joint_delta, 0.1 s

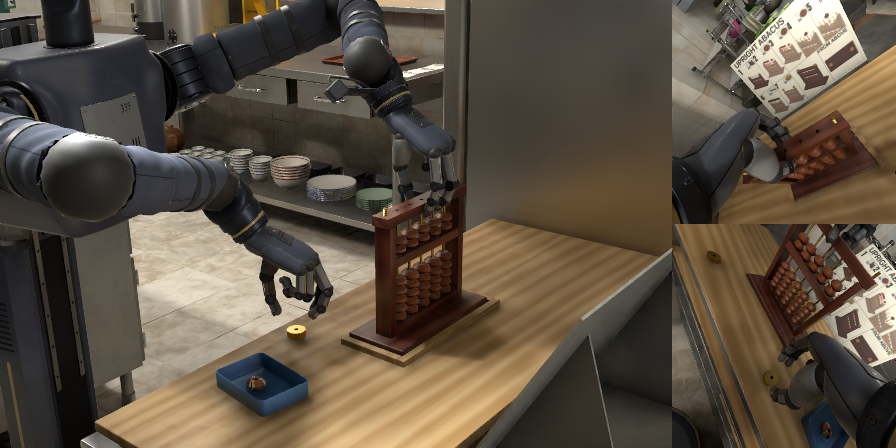R joints 94 23 -111 126 42 -71 94, 420 9 66, 0 0 -100, 92 38 0, 40, tips 15 20 124, 24 74 125, 7 75 126, -10 40 66, -22 40 59. L joints 116 41 -112 108 74 -58 63, 573 130 214, 2 -1 -100, -98 20 -2, 23, tips 14 -26 124, 24 -64 125, 6 -65 125, -10 -43 56, -22 -42 51. Torso joints 647. Base. Camera 1025 -986 614, -44 83 -34, 89 46 -3

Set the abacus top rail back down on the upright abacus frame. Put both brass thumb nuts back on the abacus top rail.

R500500500500500500500499t500500500i500500500m500500500r500500499l500500499 L499501500501498501501501t500502500i499498500m500498500r500500500l500500500 B500500500
